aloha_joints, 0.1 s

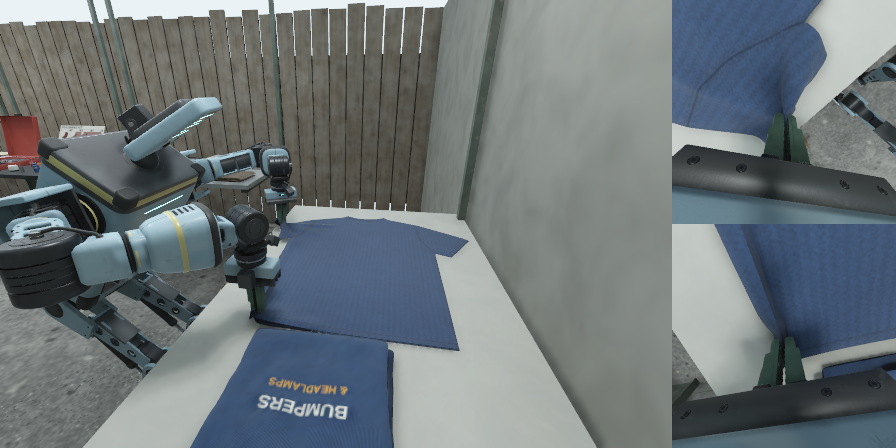R joints 136 42 -99 94 -83 88 -39, 568 -233 30, 0 -1 -100, 100 1 0, 5. L joints 136 54 -93 117 99 -92 3, 466 243 48, -1 0 -100, -87 -49 1, 4. Torso joints 265. Base. Camera 845 -762 481, -15 91 -39, 99 17 0
[2.381, 0.945, -1.625, 2.049, 1.720, -1.607, 0.049, 0.03, 2.375, 0.731, -1.720, 1.635, -1.444, 1.538, -0.685, 0.05, 0.265, 0.000, 0.000, 0.000]

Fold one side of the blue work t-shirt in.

[2.400, 0.953, -1.606, 2.060, 1.747, -1.633, 0.039, 0.00, 2.387, 0.742, -1.713, 1.658, -1.435, 1.551, -0.673, 0.06, 0.265, 0.000, 0.000, 0.000]
